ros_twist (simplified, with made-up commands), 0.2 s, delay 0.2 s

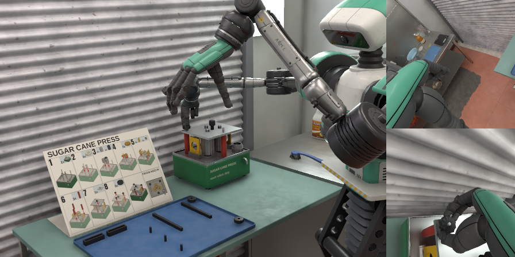R 386 -721 231, 1 0 -100, -6 -100 0, 24, tips 16 27 124, 24 66 125, 6 66 124, -10 42 56, -22 41 51. L 504 209 526, 0 0 -100, -100 0 0, 96, tips 15 12 123, 21 -106 124, 4 -106 125, -13 -107 122, -28 -104 102. Base. Camera 689 1153 739, -17 -95 -26, -98 18 -4

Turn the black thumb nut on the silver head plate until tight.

right_twist: {linear: {x: 0.002, y: 0.007, z: 0.003}, angular: {x: -0.01, y: 0.04, z: -0.16}}
right_gripper: {position: 0.023}
right_thumb: {thumb_x: -0.002, thumb_y: -0.062, thumb_z: 0.015}
right_index: {index_x: 0.005, index_y: 0.033, index_z: 0.009}
right_middle: {middle_x: 0.000, middle_y: 0.013, middle_z: 0.004}
right_ring: {ring_x: 0.000, ring_y: -0.001, ring_z: 0.007}
right_little: {little_x: 0.000, little_y: 0.000, little_z: 0.000}
left_twist: {linear: {x: 0.000, y: 0.000, z: 0.000}, angular: {x: 0.00, y: 0.00, z: 0.00}}
left_gripper: {position: 0.096}
left_thumb: {thumb_x: 0.000, thumb_y: 0.000, thumb_z: 0.000}
left_index: {index_x: 0.000, index_y: 0.000, index_z: 0.000}
left_middle: {middle_x: 0.000, middle_y: 0.000, middle_z: 0.000}
left_ring: {ring_x: 0.000, ring_y: 0.000, ring_z: 0.000}
left_little: {little_x: 0.000, little_y: 0.000, little_z: 0.000}
cmd_vel: {linear: {x: 0.000, y: 0.000}, angular: {z: 0.00}}
